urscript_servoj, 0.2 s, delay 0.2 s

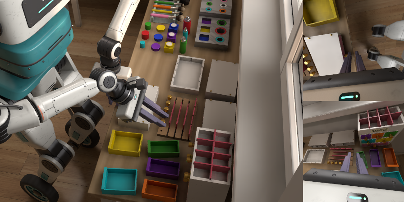R joints 82 41 -92 105 -125 52 71, 583 -78 145, 55 34 -76, 17 -94 -29, 21. L joints 104 3 -128 105 -84 51 19, 353 6 27, 0 0 -100, -97 -25 0, 17. Torso joints 345. Base. Camera 871 -745 1090, -28 58 -76, 90 44 0
servoj([1.4242, 0.7073, -1.6011, 1.8334, -2.1815, 0.9161, 1.2353]) # right
rq_move(214) # right
servoj([1.8163, 0.0524, -2.2317, 1.8315, -1.4607, 0.8898, 0.3344]) # left
rq_move(222) # left
set_torso([0.345])
set_base([0.000, 0.000, 0.0000])

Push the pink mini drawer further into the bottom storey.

servoj([1.4192, 0.6767, -1.6050, 1.8095, -2.1956, 0.9190, 1.2332]) # right
servoj([1.8215, 0.0496, -2.2310, 1.8465, -1.4685, 0.8875, 0.3543]) # left
set_base([0.000, 0.000, 0.0002])
